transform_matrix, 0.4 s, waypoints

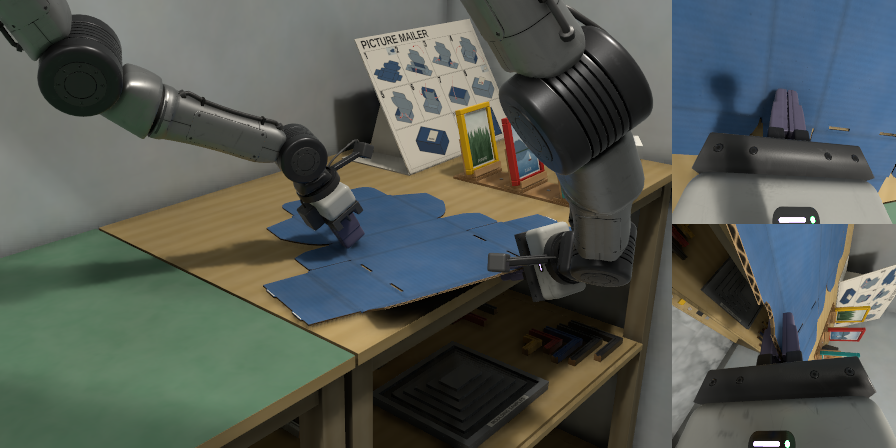R 402 -398 21, 61 63 -49, 34 35 87, 3. L 469 -136 23, 35 -36 -86, -70 -71 1, 0. Base. Camera -616 -434 488, 89 26 -37, 28 -96 -2
right matrix: -0.718 0.340 0.608 0.402 0.697 0.350 0.626 -0.398 0.000 0.873 -0.488 0.021; gripper: 0.003
left matrix: 0.620 -0.700 0.355 0.469 -0.602 -0.714 -0.357 -0.136 0.503 0.008 -0.864 0.023; gripper: 0.000
base: 0.000 0.000 0.000

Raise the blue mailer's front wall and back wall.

right matrix: -0.717 0.407 0.565 0.404 0.697 0.418 0.583 -0.398 0.000 0.812 -0.584 0.039; gripper: 0.000
left matrix: 0.621 -0.699 0.355 0.468 -0.603 -0.715 -0.354 -0.135 0.501 0.006 -0.865 0.019; gripper: 0.005
